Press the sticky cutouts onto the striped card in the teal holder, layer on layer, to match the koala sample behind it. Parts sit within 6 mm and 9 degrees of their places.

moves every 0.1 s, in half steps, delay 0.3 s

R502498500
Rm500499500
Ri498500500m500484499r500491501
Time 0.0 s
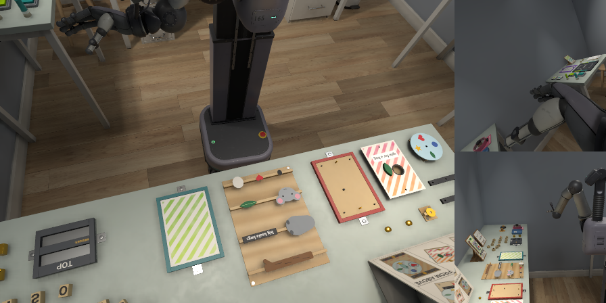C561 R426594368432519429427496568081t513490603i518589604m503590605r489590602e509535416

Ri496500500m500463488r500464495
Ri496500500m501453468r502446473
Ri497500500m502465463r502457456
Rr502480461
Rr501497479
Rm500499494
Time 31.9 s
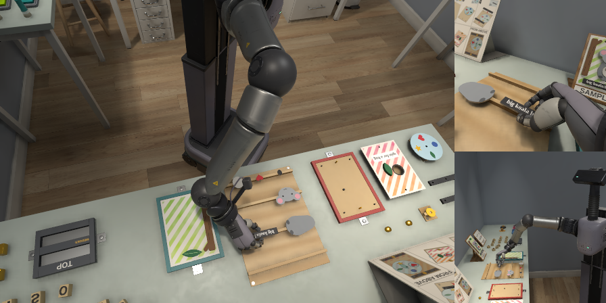C561 R529674284561579512524497403008t513524604i513552605m505536561r492534554e526588341

R388478555
R386484555
R386488555
R386494555
R388500555
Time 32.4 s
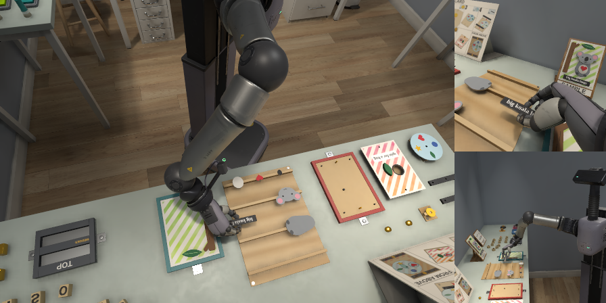C561 R510668292561579512523497403008t513524604i513552605m505536561r492534554e518585341

R391506553
R400512549
R420518538
R444522526
R470518517
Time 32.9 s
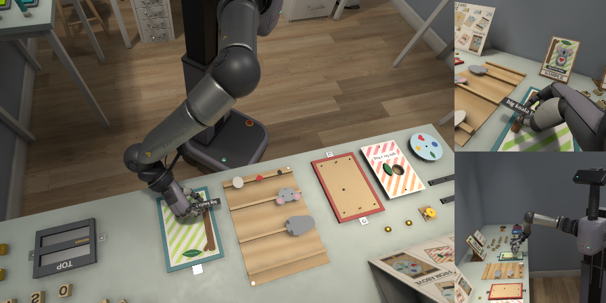C561 R487668303561578512524497403008t513524604i513552605m505536561r492534554e504590340

R488510508
R497502504500500502500
hold
hold
hold
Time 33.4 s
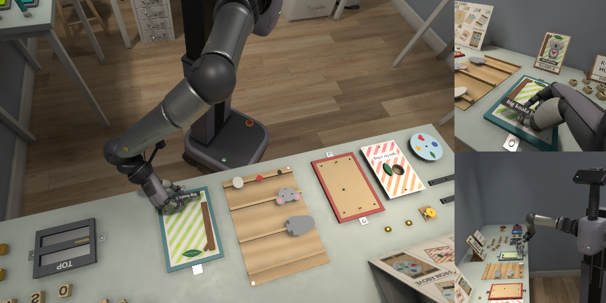C561 R477671307561578512524497403008t513524604i513552605m505536561r492534554e498593341

hold
R502500500
R504500501
hold
hold
R502498500
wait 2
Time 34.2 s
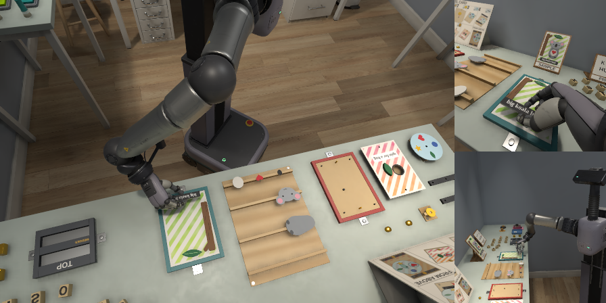C561 R477672307560579512524497403008t513524604i513552605m505536561r492534554e498593341

R502510502500496500500
R502518502500492500500
R500524502
R500520500
R502514500
R502508502
R502504502t500501500
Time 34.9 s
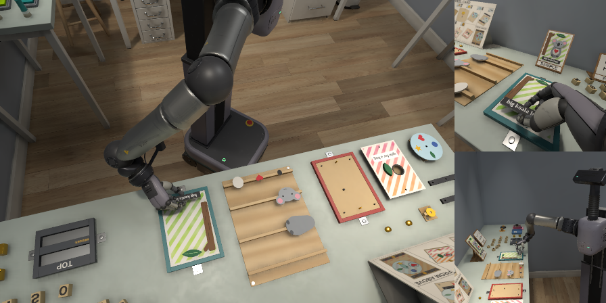C561 R477674307560579514527497404008t513524604i513552605m505536561r492534554e496595341

Rt500499500i500501500
Rt500498500i500503500
Rt500497500i500503500
Ri500504500
Rm500500501r500500501
